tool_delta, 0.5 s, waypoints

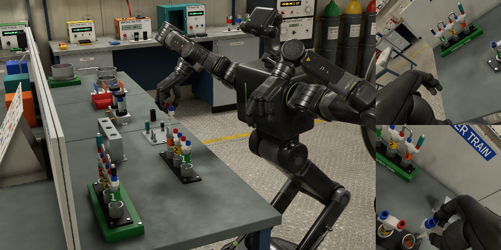R -85 501 1476, -2 100 -1, -95 -2 -32, 13, tips 16 32 124, 24 59 126, 6 60 125, -10 43 56, -22 42 51. L 210 450 1190, 0 100 0, 85 0 52, 56, tips 15 -11 125, 24 -82 125, 7 -82 125, -10 -40 66, -21 -39 60. Base. Camera 706, -1 36 93, 100 3 0

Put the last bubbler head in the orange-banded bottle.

R500499565500500501488t503521492i498488496m499491496r500500500l500500500 L500500500500500500501t500500500i500499500m500500500r500500499l500500500 B500500500
